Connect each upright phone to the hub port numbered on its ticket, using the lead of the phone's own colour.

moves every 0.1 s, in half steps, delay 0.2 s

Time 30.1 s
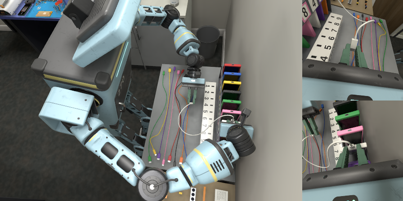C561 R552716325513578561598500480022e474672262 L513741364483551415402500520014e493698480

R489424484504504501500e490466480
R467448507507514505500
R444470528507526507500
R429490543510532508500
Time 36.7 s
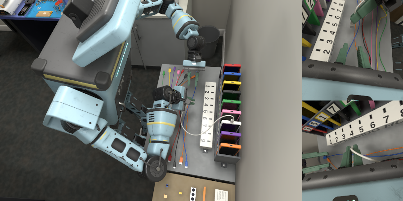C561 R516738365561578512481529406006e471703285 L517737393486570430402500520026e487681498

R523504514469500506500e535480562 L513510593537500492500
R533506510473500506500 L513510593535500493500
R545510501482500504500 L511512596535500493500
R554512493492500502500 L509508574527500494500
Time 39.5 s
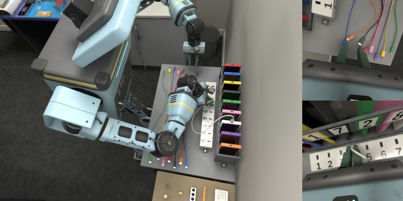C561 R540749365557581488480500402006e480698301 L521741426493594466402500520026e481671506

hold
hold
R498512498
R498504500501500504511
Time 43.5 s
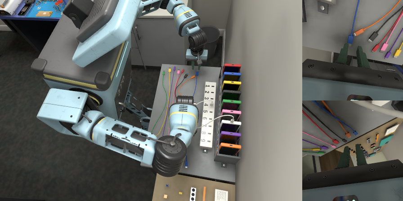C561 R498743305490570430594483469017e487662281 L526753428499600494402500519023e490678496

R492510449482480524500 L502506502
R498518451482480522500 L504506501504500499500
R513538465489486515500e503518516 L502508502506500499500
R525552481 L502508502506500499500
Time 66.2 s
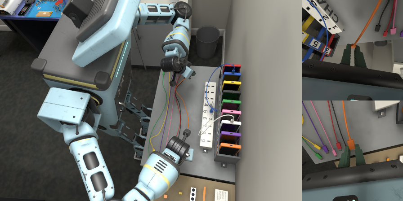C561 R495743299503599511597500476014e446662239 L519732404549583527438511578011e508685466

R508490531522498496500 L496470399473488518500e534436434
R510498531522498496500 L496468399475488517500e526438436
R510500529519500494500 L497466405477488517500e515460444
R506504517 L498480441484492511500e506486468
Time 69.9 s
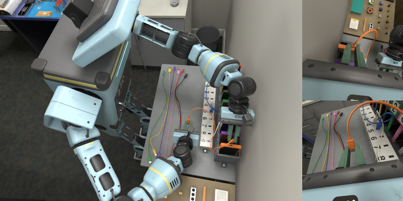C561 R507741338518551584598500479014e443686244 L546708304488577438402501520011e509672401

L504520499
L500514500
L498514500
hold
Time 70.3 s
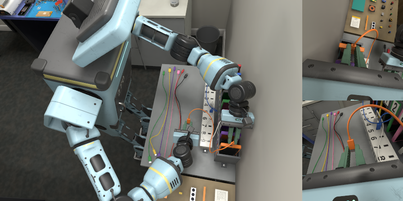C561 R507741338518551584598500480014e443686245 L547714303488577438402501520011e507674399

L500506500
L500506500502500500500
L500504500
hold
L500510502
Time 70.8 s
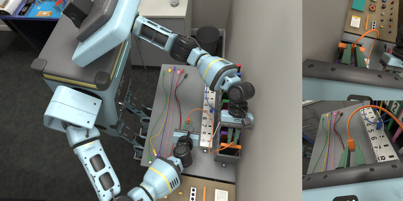C561 R507741338518551584598500480014e443686245 L547715303488577438402501520011e507674399

L500516502
L500520502
L500518502
L500520502
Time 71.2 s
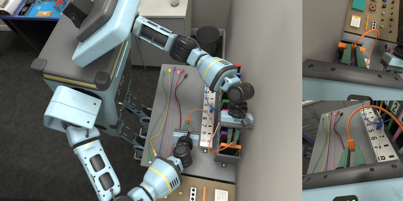C561 R507741338518551584598500480014e443686245 L547716303488577437402501520011e507675399

hold
hold
L500512502
L500504500504500499511
L500502500
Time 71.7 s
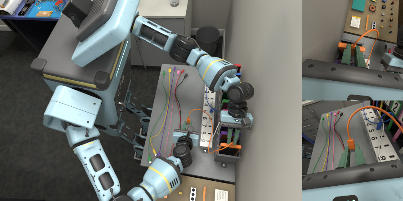C561 R507741338518551584598500480014e443686245 L547716303488576436402501520011e507675399

hold
hold
L498494502
L502466510
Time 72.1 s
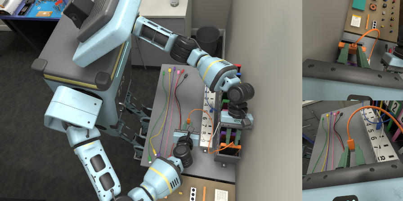C561 R507741338518551584598500480014e443686244 L547716303488577438402501520022e507675399

L503436516498500500500
L504420520
L496424521498498502500e523474532
L473446520497488505500
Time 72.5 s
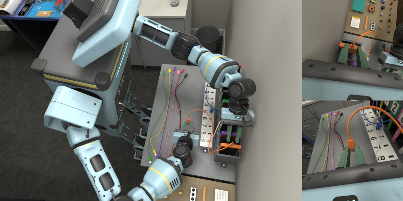C561 R507741338518551584598500480014e443686244 L547709305489577437402502520022e509673402

L450472516496478509500
L432490516494472511500
L424500515494468511500
L424508517495466513500
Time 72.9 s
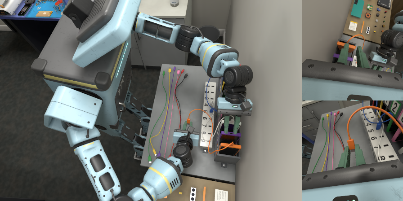C561 R507741338518551584598500480014e443686244 L540696309493575434400498508022e514675415

L431508520493466514500
L442514524495468513500
L452520526495468513500
L463524528495466513500
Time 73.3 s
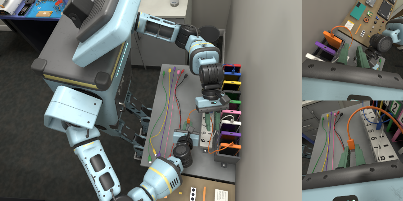C561 R507741338518551584598500480014e443686244 L525698314503571430402488484022e513685425

L472526532495466513500
L477528535495466513500
L477528535495466513500
L477528535495466513500
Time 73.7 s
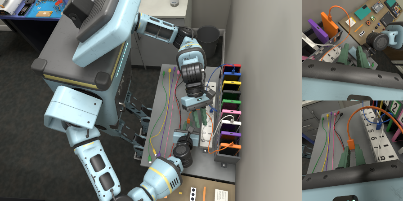C561 R507741338518551584598500480014e443686244 L518702319513569429409479463022e510691430

L477528535494466511500
L477530535494466511500e474536522
L477530535495466513500
L477528535495468513500
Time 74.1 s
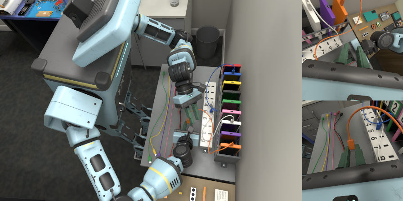C561 R507741338518551584598500480014e443686244 L512708327524568431424469443022e505701435

L477530537496468513500
L477528537496466511500
L475530538494466511500
L475530538494466511500
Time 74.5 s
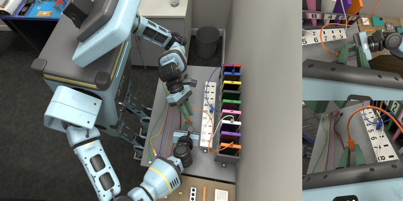C561 R507741338518551584598500480014e443686244 L507714335534568436443460428022e498709439

L477530535495466513500
L479538527496468511500
L485548515496472509500
L494556499497482507500e470520504
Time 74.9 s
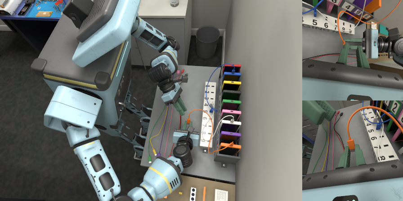C561 R507741338518551584598500480014e443686244 L502720343544569443468453418022e488718442

L504556481
L508540480
L502518491
hold
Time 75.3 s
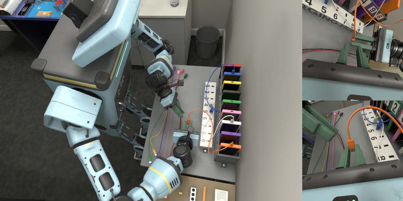C561 R507741338518551584598500480014e443686244 L500732343548571448482450415022e482723442

hold
L509502496
L519504492
L523504491
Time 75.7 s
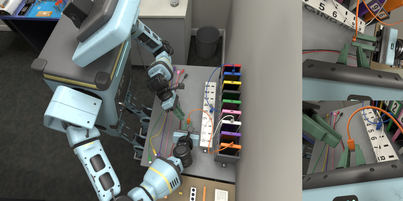C561 R507741338518551584598500480014e443686244 L501734342548571448482450415022e481723442

L523504491
L523506491
L521506492
L513502495
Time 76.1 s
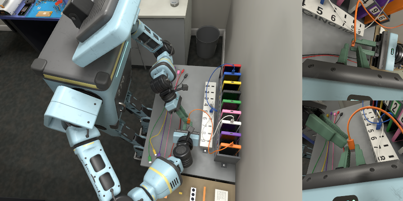C561 R507741338518551584598500480014e443686244 L505735340548571448482450415022e482722441

hold
hold
L498500500500500500478
hold
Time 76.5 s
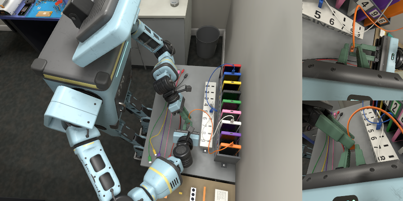C561 R507741338518551584598500480014e443686244 L508735339548571448482450415022e483722441

hold
hold
hold
hold
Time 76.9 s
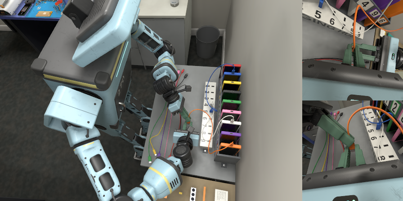C561 R507741338518551584598500479014e443686244 L508736339548571448482450415007e483722441

hold
R500500500500500500512
hold
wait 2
R499498494
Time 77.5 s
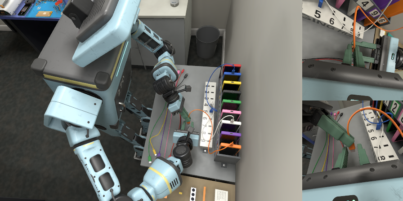C561 R507741338518550585598500479026e443686244 L508735339548571448482450415006e483722441

R491480463498500500500e480474480
R478466431494500501500 L502500502502500500500
R466474423482500504500 L506502509514500497500
R456496435471500506500 L512506518525498495500e523484483
R454508446465500507500 L515508524531498494500e528480478
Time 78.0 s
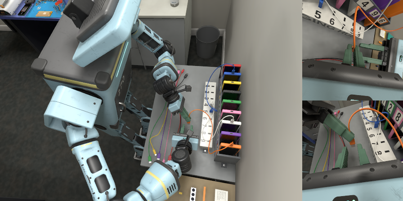C561 R504736328518554582598500479026e436678238 L508736340548571449481452415006e484721440

R456514452465500507500 L517508525533500493500
R454514454465500509500 L517506523533500493500
R454512454465500507500 L517504523531500494500
R456512452465500507500 L517506523531500494500
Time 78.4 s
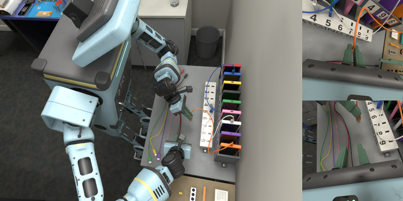C561 R494738316515573566598499479026e430669234 L512737345552579467480474406006e489717435

R456512452465500507500 L523510522531498494500
R454512452465500509500 L533520512522498498500
R458510453467500509500 L541528500512500498500
R474506471478500504500 L528520498
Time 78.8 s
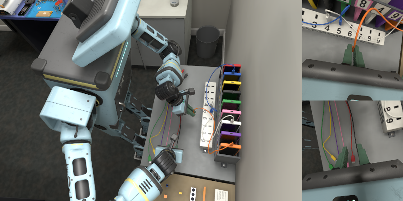C561 R484740306510589545598499479026e424665233 L516739349556582485480497402006e492714431

hold
L500500500500500500500
L500500500
hold
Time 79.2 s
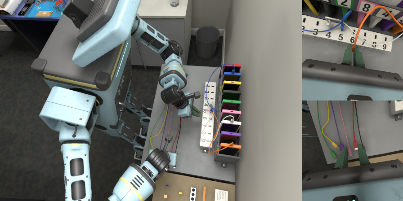C561 R479741301508594533598500479026e423664232 L521743349557582488479500402006e493714431

hold
L518508496e508492500
L537516492
L545514491
L543508491
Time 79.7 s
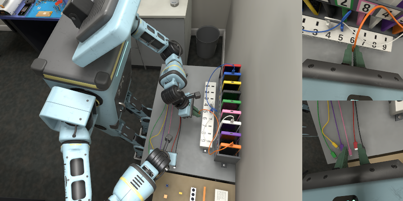C561 R479741301507594533598500479026e423664232 L522743349557582488479500402006e494713431

L539502492
L535500493
L527500494
L518500496
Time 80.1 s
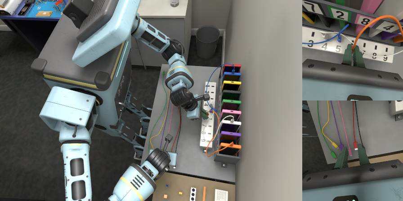C561 R479741301507594533598500479026e423664232 L532745347556582488479500402006e495711429

L510502498
L504506499
L500508500
L498510500
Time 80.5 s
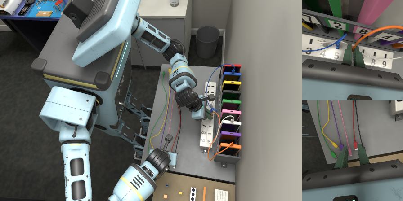C561 R479741301507594533598500479026e423664232 L536746346556582488479500402006e496710428

hold
hold
hold
L498512500
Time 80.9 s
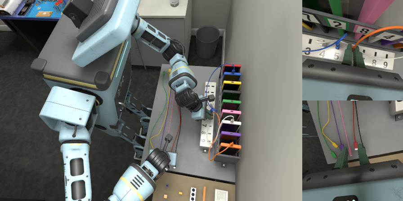C561 R479741301507594533598500479026e423664232 L536747346557581488479500402006e496710429

L498518500
L498522502
L498524502
hold
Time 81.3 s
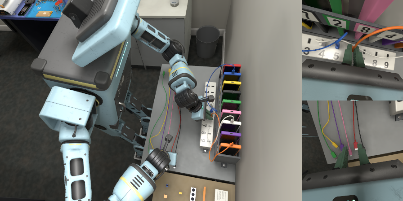C561 R479741301507594533598500479026e423664232 L536748346557581488479500402006e495711429

hold
hold
hold
L498512502e504496501
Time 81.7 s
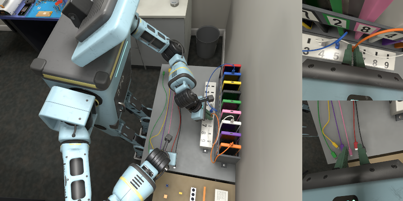C561 R479741301507594533598500479026e423664232 L536748346558581488479500402006e495711429

L500504500501500504511
L500502500
L500498500
hold
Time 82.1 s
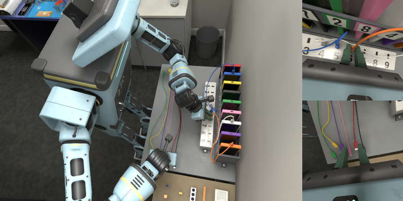C561 R479741301507594533598500479026e423664232 L536749346557582488480500402017e496711429

R500500500498500500493 L498494500
R502506498490498502500 L488474502
R503510495482498504500 L475452505500502498500
R503510493478500504500 L449448510504512499500
